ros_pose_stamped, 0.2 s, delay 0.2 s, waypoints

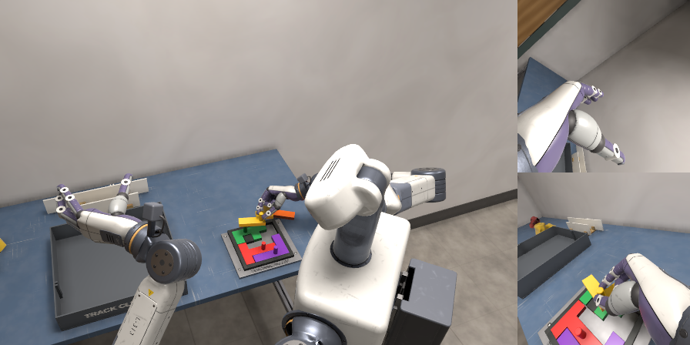R 385 -396 114, 33 69 -64, 91 -41 3, 2, tips 15 36 125, 15 60 126, 6 44 66, -10 41 59, -22 41 53. L 514 145 634, 67 -74 7, -74 -67 1, 96, tips 15 12 123, 21 -106 124, 4 -106 125, -13 -107 122, -28 -104 102. Camera 7 624 1220, 28 -71 -65, -92 -39 3
right_pose: {position: {x: 0.3847, y: -0.3956, z: 0.1139}, orientation: {x: -0.757, y: -0.498, z: -0.363, w: 0.219}}
right_gripper: {position: 0.0015}
right_thumb: {thumb_x: 0.0153, thumb_y: 0.0357, thumb_z: 0.1246}
right_index: {index_x: 0.0155, index_y: 0.0603, index_z: 0.1256}
right_middle: {middle_x: 0.0062, middle_y: 0.0442, middle_z: 0.0658}
right_ring: {ring_x: -0.0098, ring_y: 0.0409, ring_z: 0.0588}
right_little: {little_x: -0.0215, little_y: 0.0405, little_z: 0.0532}
left_pose: {position: {x: 0.5144, y: 0.1451, z: 0.6339}, orientation: {x: 0.624, y: -0.274, z: 0.666, w: 0.302}}
left_gripper: {position: 0.0960}
left_thumb: {thumb_x: 0.0150, thumb_y: 0.0120, thumb_z: 0.1231}
left_index: {index_x: 0.0211, index_y: -0.1056, index_z: 0.1242}
left_middle: {middle_x: 0.0040, middle_y: -0.1062, middle_z: 0.1253}
left_ring: {ring_x: -0.0126, ring_y: -0.1069, ring_z: 0.1215}
left_little: {little_x: -0.0282, little_y: -0.1044, little_z: 0.1022}

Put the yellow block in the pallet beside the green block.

right_pose: {position: {x: 0.3475, y: -0.3758, z: 0.0846}, orientation: {x: -0.687, y: -0.592, z: -0.332, w: 0.261}}
right_gripper: {position: 0.0000}
right_thumb: {thumb_x: 0.0153, thumb_y: 0.0426, thumb_z: 0.1227}
right_index: {index_x: 0.0165, index_y: 0.0530, index_z: 0.1235}
right_middle: {middle_x: 0.0061, middle_y: 0.0441, middle_z: 0.0656}
right_ring: {ring_x: -0.0099, ring_y: 0.0406, ring_z: 0.0590}
right_little: {little_x: -0.0210, little_y: 0.0401, little_z: 0.0538}
left_pose: {position: {x: 0.5139, y: 0.1447, z: 0.6343}, orientation: {x: 0.626, y: -0.269, z: 0.669, w: 0.297}}
